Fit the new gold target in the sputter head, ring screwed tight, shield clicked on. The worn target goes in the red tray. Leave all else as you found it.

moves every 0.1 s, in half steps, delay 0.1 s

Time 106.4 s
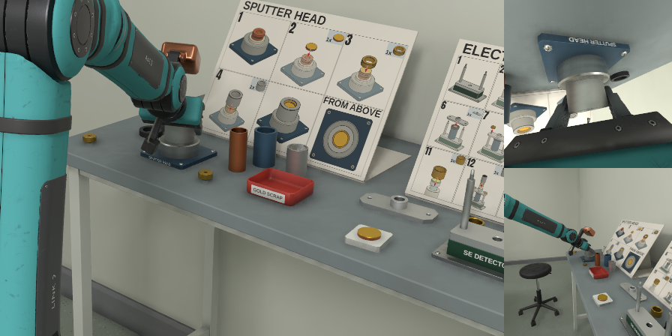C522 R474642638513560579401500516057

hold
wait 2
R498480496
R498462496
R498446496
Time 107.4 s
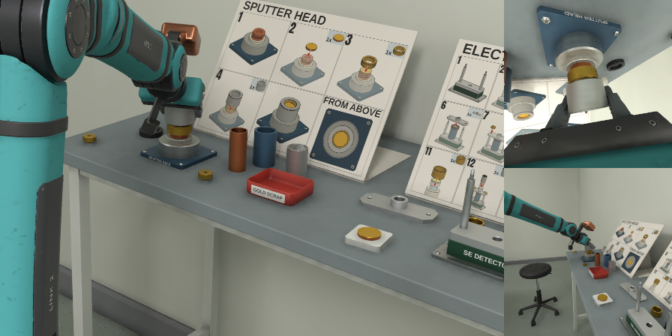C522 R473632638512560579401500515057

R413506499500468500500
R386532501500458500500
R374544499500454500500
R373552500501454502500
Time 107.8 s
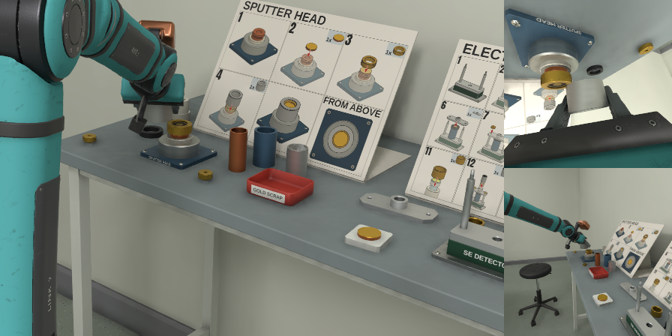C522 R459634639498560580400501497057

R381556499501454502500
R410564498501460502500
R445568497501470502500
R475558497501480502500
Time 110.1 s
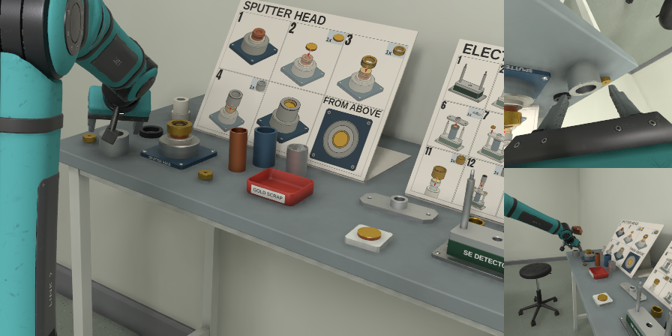C522 R440642636480571567402491481074

R543456489468536507500
R551462492470536506500
R557466496473538507500
R560470499473538507496
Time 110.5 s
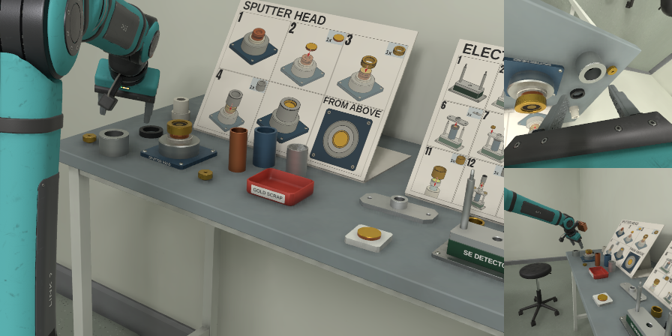C522 R447635634489582556401485504071

R562470499473538507494
R562472499473538507500
R562472499474538506500
R558474498474538506500
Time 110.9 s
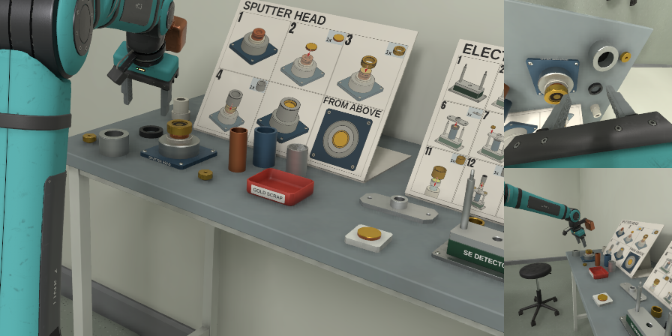C522 R458630634496590543406483528065

R555480497474538506497
R550490497474538506500
R543500495473538507500
R533514495473538507500
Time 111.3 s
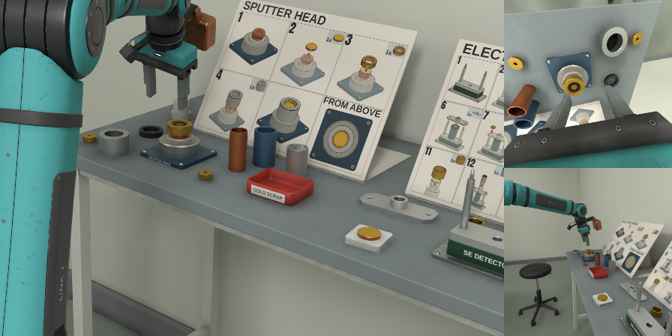C522 R467627634501595530415485551062

R526526494473538507500
R517542493473536507500
R510554492472536505500
R503554492476530503500
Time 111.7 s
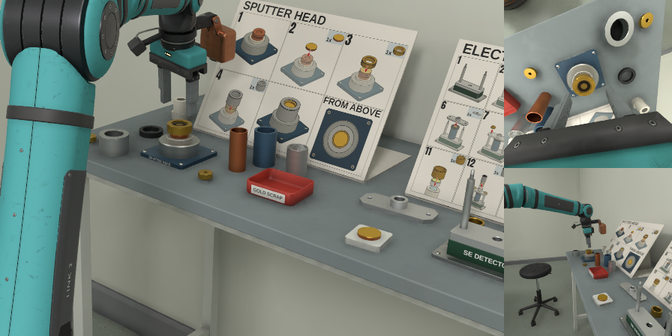C522 R472631633501599514429491570062

R501544491480524504500
R500526494488516503500
R500512496
hold
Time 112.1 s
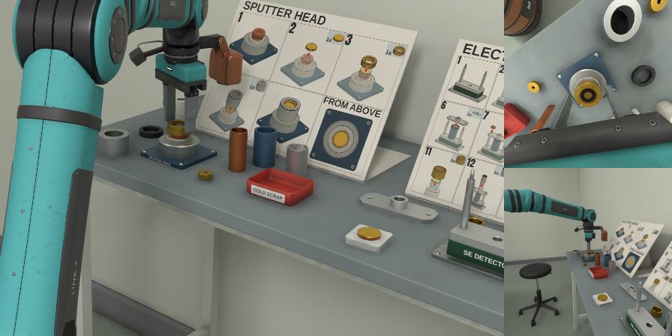C522 R473639633500600501441499581062

hold
hold
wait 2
R498496496500500500460
R498496496500500500460
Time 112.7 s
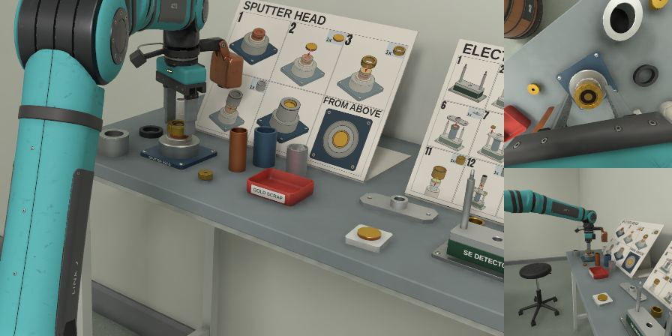C522 R473640633500600500442500582062

R499496498500500500460
R501496497500500500490
R501496497500500500490
R501496497500500500490
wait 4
R501496497500454500500
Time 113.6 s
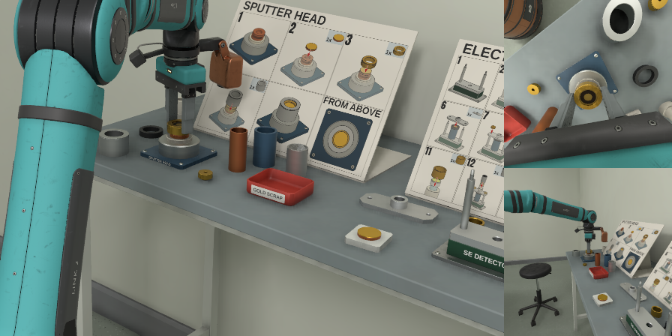C522 R472640633500600500442500582047

R501496497500408500500
R501496497500370500500
R501496497500360500500
R501496497500358500500
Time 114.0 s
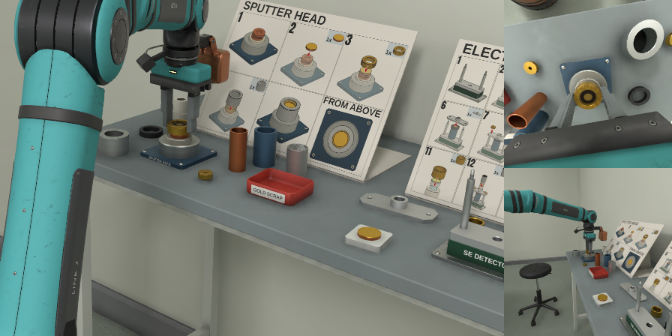C522 R472640633500600500410500544047

R501496497500358500500
R501496497500358500500
R500496496500358500500
R500496496500358500500
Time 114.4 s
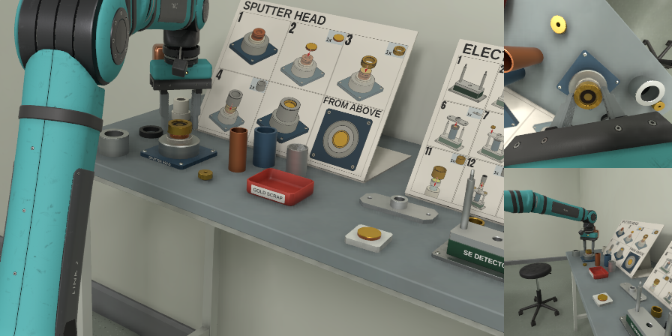C522 R473640633500600500407500463047

R500498496500358500500
R500498496500360500500
R498498496500360500500
R498498496500360500500
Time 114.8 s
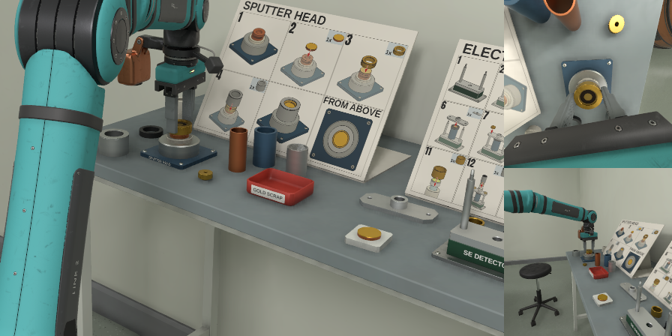C522 R473640633500600500464500407047

R498498496500358500500
R500498496500358500500
R500498496500358500500
R500498496500360500500
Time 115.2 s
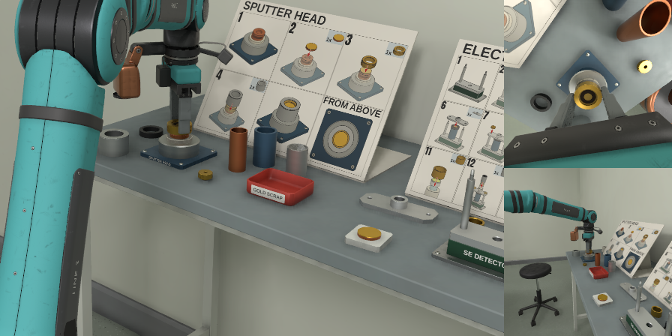C522 R473640633500600500545500411047

R500498496500368500500
R500498496500406500500
R500498496500448500500
hold
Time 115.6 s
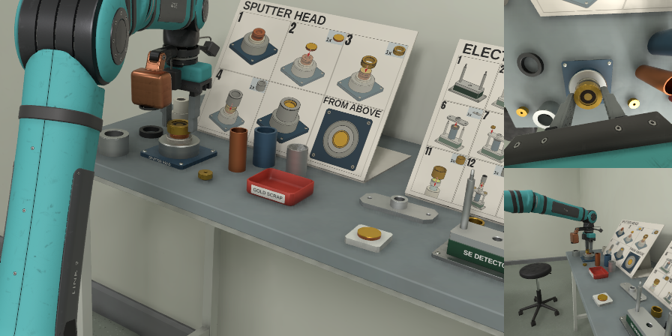C522 R473640633500600500591500459047

hold
hold
hold
R500498496500502500510
R500498496500502500509
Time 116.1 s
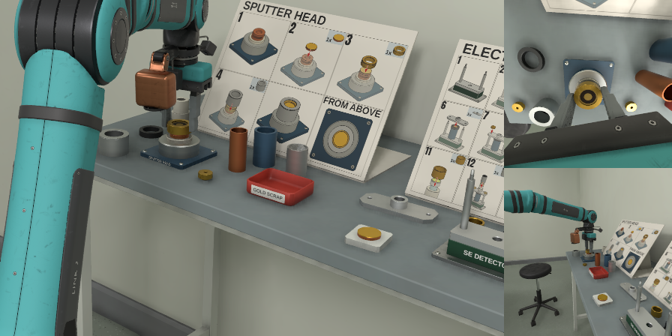C522 R473640633500600500593500464047

hold
hold
R499496498500526500500
R499496498500570500500
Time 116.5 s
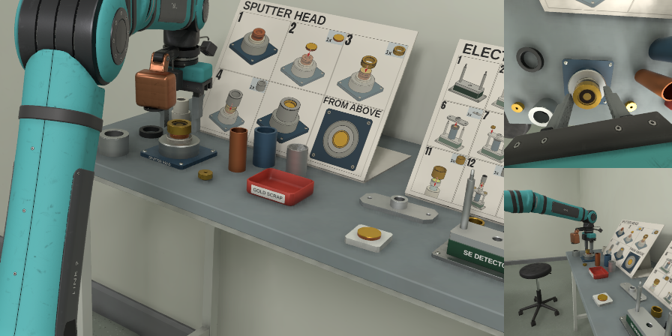C522 R473640632500600500593500463056

R499496498500610500500
R499498498500632500500
R499498498500640500500
R499496498502642499500
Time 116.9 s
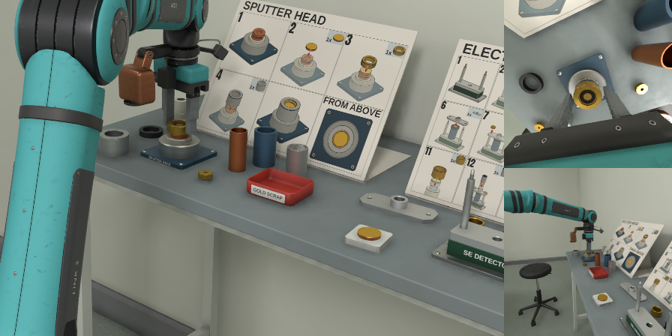C522 R473640633500600499563499422056

R500496496502644499500
R500496496502644499500
R500496496503644501500
R499496498503642501500
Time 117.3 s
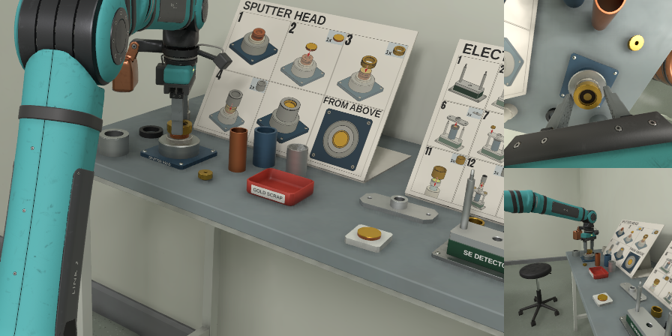C522 R473640632500600500484500401056

R499496498500642500500
R499498498500642500500
R501498497500642500500
R501496497502642499500
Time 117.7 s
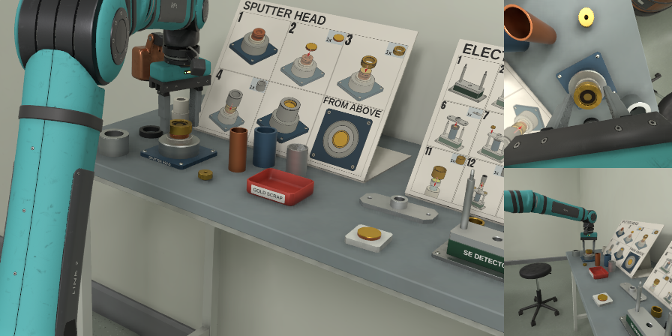C522 R472640633500600499416500446056

R501496497502642499500
R499496498500644500500
R499498498500644500500
R498496496500642500500
